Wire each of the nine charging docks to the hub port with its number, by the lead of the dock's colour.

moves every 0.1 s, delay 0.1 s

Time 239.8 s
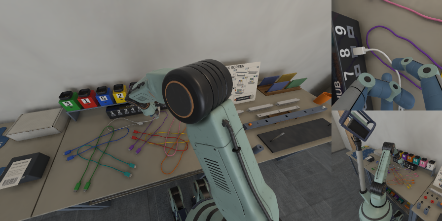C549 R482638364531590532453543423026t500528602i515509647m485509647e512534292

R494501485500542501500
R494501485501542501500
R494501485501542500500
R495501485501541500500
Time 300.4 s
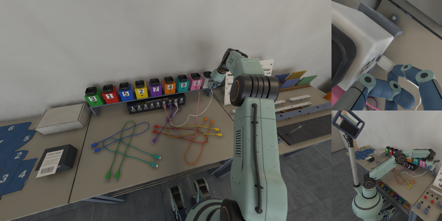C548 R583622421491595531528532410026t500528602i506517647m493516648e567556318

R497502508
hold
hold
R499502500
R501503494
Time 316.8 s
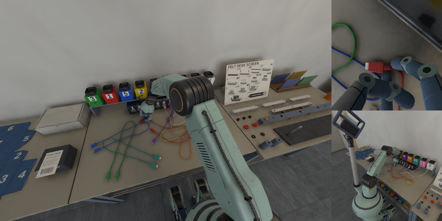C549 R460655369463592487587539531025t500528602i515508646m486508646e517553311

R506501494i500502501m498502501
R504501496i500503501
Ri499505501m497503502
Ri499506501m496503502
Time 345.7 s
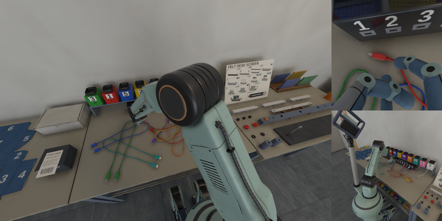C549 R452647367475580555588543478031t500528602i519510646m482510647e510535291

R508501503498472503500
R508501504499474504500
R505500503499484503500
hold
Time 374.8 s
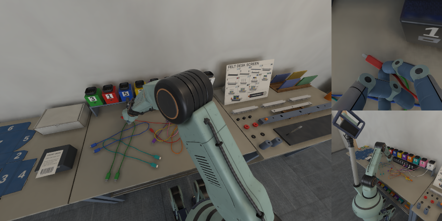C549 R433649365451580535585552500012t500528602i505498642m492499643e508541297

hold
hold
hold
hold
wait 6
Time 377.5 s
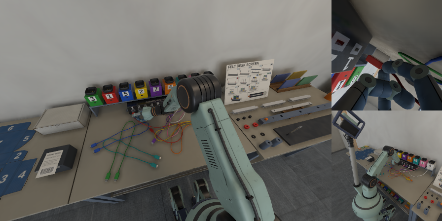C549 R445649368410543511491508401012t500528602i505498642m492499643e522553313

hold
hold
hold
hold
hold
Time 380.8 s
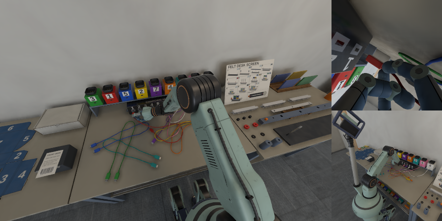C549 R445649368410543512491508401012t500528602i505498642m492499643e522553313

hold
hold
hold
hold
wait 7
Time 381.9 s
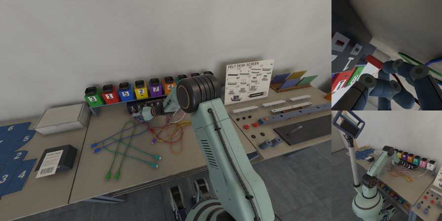C549 R445649368410543512491508401012t500528602i505498642m492499643e522553313

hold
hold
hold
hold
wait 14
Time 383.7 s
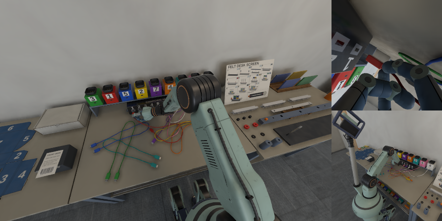C549 R445649368410543512491508401012t500528602i505498642m492499643e522553313

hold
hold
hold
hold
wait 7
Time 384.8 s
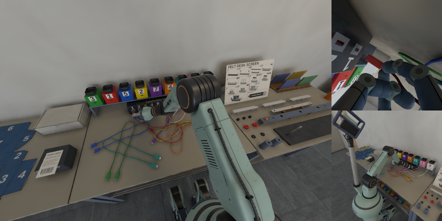C549 R445649368410543512491508401012t500528602i505498642m492499643e522553313

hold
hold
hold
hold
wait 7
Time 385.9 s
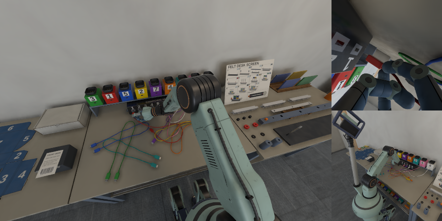C549 R445649368410543512491508401012t500528602i505498642m492499643e522553313

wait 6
R500500501
R499500505
R499500509
R499500508
R499500505
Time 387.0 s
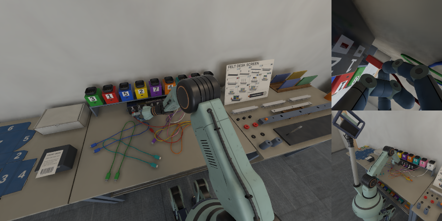C549 R445649370410543512491508401012t500528602i505498642m492499643e522554313

R499500504
R500500504
R500500505
R499500506
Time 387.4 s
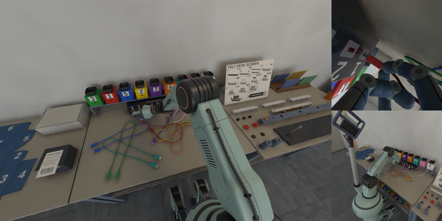C549 R445649372410543511491508401012t500528602i505499642m492500643e522555314

R499500506
R499499506
R499499506
hold
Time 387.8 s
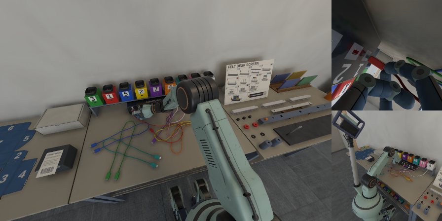C549 R444649374410543511492508401013t500528602i505503643m492503644e522556315

hold
hold
R499500506
R498500508
R498500510
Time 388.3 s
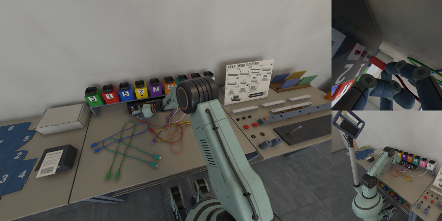C549 R444648374410543511492508401014t500528602i505504643m492505644e522556315

R498501511
R498501511i482488484m514490491
R498500511i481487485m514490492
Rm514489491
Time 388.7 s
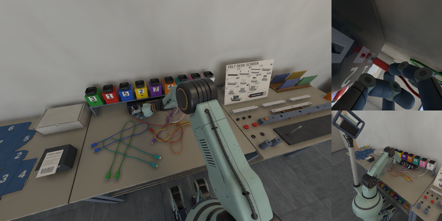C548 R444648376410543511492508401018t500528602i506509644m492509645e522558316

hold
Ri481485484
hold
hold
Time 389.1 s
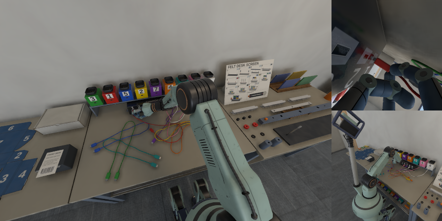C548 R444648377410543511492508401020t500528602i505511645m492510646e522558316

hold
hold
hold
R499501499
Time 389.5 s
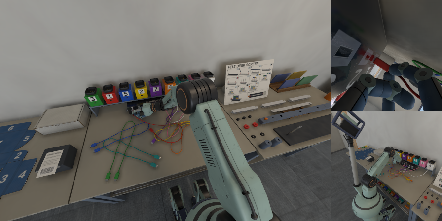C549 R444648377410543511492508401018t500528602i505510644m491509645e522558316

R500502494
R500501495
hold
hold
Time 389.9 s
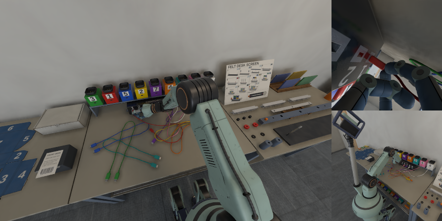C549 R444649375410543511491508401012t500528602i505502643m491502644e522557315

hold
Ri514508503m489506499
Ri513508501
Ri512507500m489507498
Ri508505502m494505502
Ri501501503m501502504
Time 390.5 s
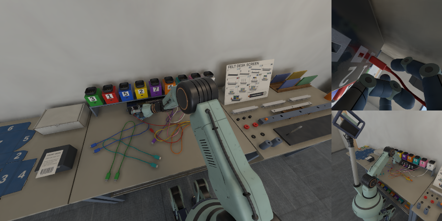C549 R444649375410543512491508401027t500528602i516508643m483507642e522556315

Ri498500503m503500504
Ri497498501m504499502
hold
Ri499499500
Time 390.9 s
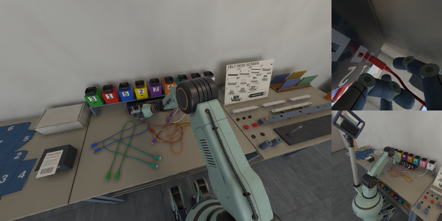C549 R444649375410543512491508401027t500528602i516509646m484509646e522556315

Ri499500500m501500500
hold
hold
R513493503500502500500
R527485506500505498500
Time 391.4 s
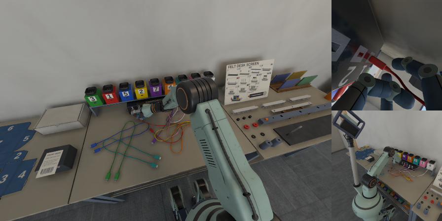C549 R445648375410543512491508401026t500528602i515509646m485509646e522556315

R536475502499512494500
R539469494498518490500
R538469485497521487500
R537474481497522485500
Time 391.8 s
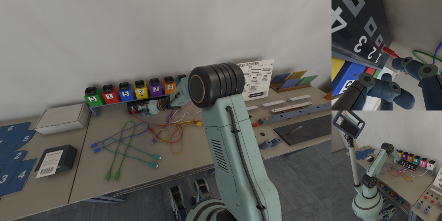C549 R461638374419552529471508405026t500528602i515509646m485509646e529541307

R537482481496523485500
R539488484495524484500
R539494487494524484500
R539496489494524484500
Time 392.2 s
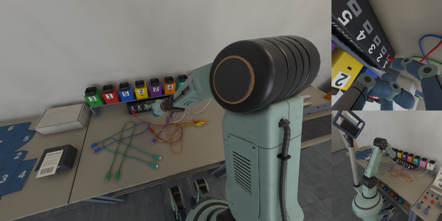C549 R478631368446569548443512419026t500528602i515509646m485509646e533523288

R538498491493523485500
R537499492492523486500
R538499492491524486500
R538500491490525486500
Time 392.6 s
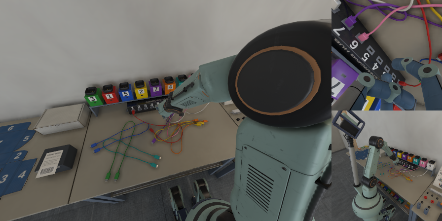C549 R498630363485584552419520445026t500528602i515509646m485509646e535516276

R539500492489525487500
R540500494488526487500
R542503494486527488500
R543506495485527489500
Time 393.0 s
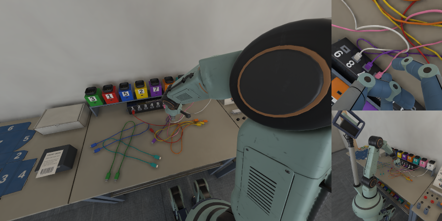C549 R514631360514591539409527469026t500528602i515509646m485509646e535516277

R548510497485528490500
R549515499485527491500
R547520500489520492500
R543524501492513494500
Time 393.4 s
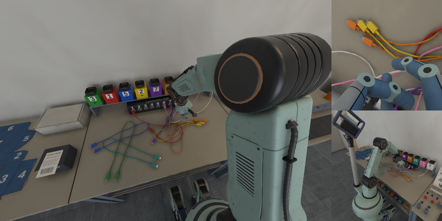C549 R535636357535593509407535499026t500528602i515509646m485509646e535522286

R531526500494508496500
R518526500496504498500
R508516500498502499500
R502505501
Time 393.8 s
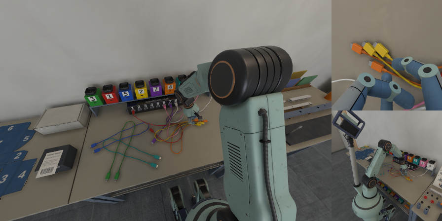C549 R547646357540592497409540506026t500528602i515509646m485509646e536529296

R500500500500500499500
hold
hold
R507509498500502501500
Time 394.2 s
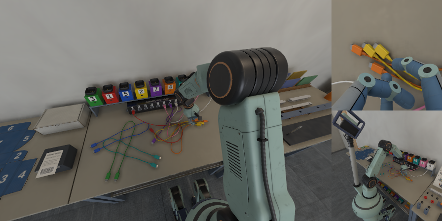C549 R547647357541591497409541506026t500528602i515509646m485509646e536530298

R513518496500504502500
R511519497
R507515498500501501500
R503511499
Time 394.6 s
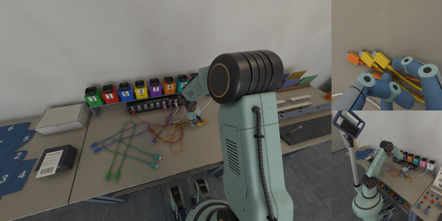C549 R551653356539592496408539509026t500528602i515509646m485509646e537532300

R501507500
R500504500
R501504499
hold
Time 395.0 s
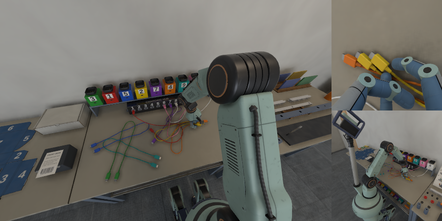C549 R551655356538592496408539510025t500528602i515509646m486507645e538533301

hold
Ri490494499m510496499
Ri487493496m516492493
Ri483490491
Ri485492489m513494492
